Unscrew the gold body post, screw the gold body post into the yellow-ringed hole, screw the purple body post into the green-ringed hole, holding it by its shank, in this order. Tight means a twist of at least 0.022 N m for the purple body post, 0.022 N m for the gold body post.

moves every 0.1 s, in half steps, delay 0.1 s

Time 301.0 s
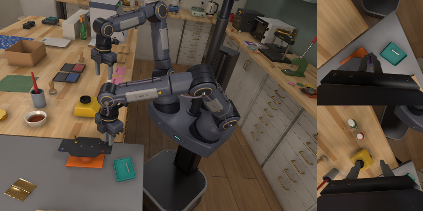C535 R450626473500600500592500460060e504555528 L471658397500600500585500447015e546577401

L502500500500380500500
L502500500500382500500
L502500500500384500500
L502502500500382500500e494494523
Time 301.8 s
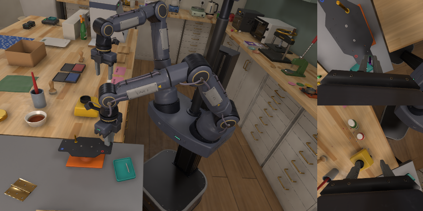C535 R450626473500600500592500460060e504555528 L471658397500600500534499594015e543574413

L502500500500434500485
L502502500500464500500
hold
hold
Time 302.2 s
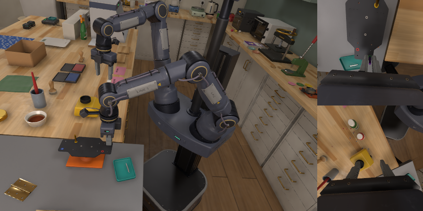C535 R450626473500600500592500460060e504555528 L471658397500600500493500600011e541573418

hold
hold
L502502500500504500500
L502502500500524500500
L502502500500550500500
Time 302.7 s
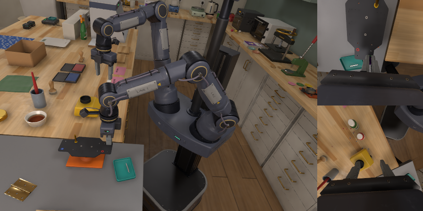C535 R450626473500600500592500460060e504555528 L471658397500600500494500600005e541573418

L502502502500582500500
L502502502502606500500
L502502502502614500500e511504461
L502502502502620500500
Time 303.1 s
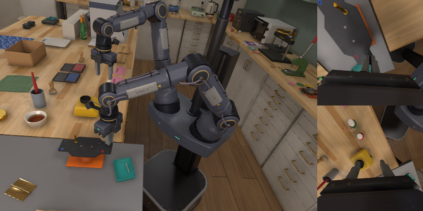C535 R450626473500600500592500460060e504555528 L471658397501600500558500581005e543574414

L502502500502618500500
L502502500502620500500
L502502502500618500500
L502502502500618500500
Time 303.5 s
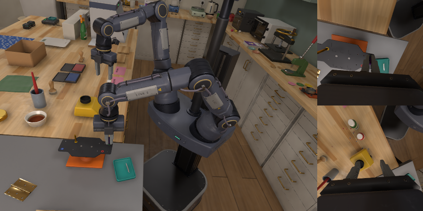C535 R450626473500600500592500460060e504555528 L471658397500600500600500505005e545575406

L502502502502618500500
L502502502502618500500
L502502502500618500500
L502502502500620500500e505518470
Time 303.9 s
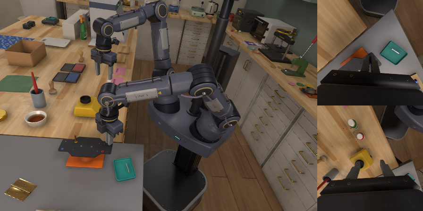C535 R450626472500600500592500460060e504555528 L471658397500600500568500426005e546577401

L502502502500618500500
L502502502502616500500
L502502502500620500500
L502502502500618500500
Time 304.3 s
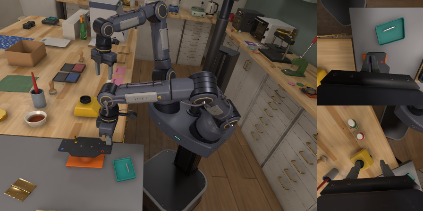C535 R450626472500600500592500460060e504555528 L471658397500600500495500400005e547581395

L502502502500620500500
L502502502500620500500
L502502502500618500500e501522474
L502502502500616500500
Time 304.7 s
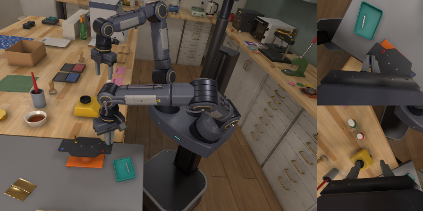C535 R450626472500600500592500460060e504555528 L471658397500600500413500451005e547584391

L502502500500616500500
L502502500500620500500
L502502500500620500500
L500502500500614500500
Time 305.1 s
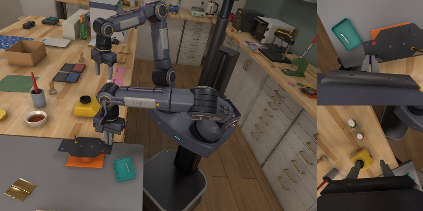C535 R450626473500600500592500460060e504555528 L471658397500600500406500535005e548588386

L500502500500596500500
L500502500500566500510e500516488
L502502502500538500500
L502502502
